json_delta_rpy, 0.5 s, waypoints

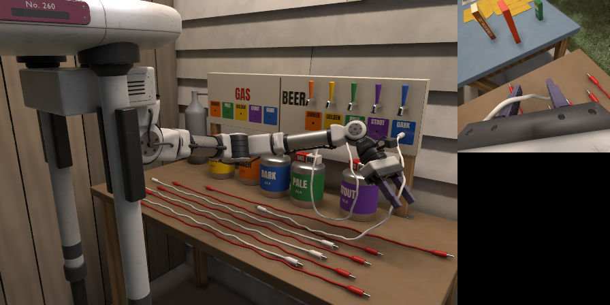R 709 -489 168, -21 -71 -68, -96 27 2, 50. Base. Camera -214 -724 539, 71 65 -27, 67 -74 -1

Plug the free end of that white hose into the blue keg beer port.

{"arm": {"position": {"x": -20.2, "y": 109.8, "z": 4.9}, "rotation": {"roll": 31.3, "pitch": -7.9, "yaw": 3.2}}, "base": {"forward": 0.1, "left": 0.0, "turn_left": 0.0}}
